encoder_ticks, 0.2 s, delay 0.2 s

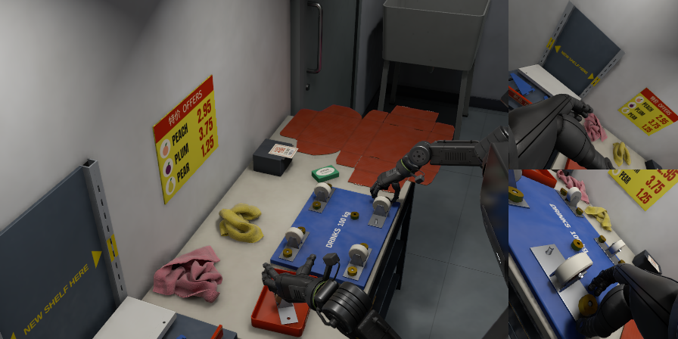R joints -50 43 40 99 73 -43 -26, 275 -553 42, 0 0 -100, 100 -7 0, 42, tips 12 12 104, 20 67 106, 5 67 105, -8 34 55, -18 32 49. L joints 36 29 -10 107 69 -66 73, 576 124 383, 6 -97 -22, -97 -11 22, 81, tips 13 10 103, 18 -89 104, 3 -89 105, -11 -90 102, -24 -88 86. Torso joints 791. Base. Camera 552 1045 1249, 8 -82 -56, -100 -7 -4
1484,2536,2506,3179,2883,1560,1757,42,12,12,104,20,67,106,5,67,105,-8,34,55,-18,32,49,2454,2382,1939,3261,2836,1296,2873,81,13,10,103,18,-89,104,3,-89,105,-11,-90,102,-24,-88,86,791,0,0,2048

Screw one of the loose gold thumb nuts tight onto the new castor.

1485,2534,2505,3180,2876,1561,1766,29,12,19,105,20,59,106,5,60,105,-8,34,56,-18,33,49,2454,2382,1939,3261,2836,1296,2873,81,13,10,103,18,-89,104,3,-89,105,-11,-90,102,-24,-88,86,791,0,0,2048
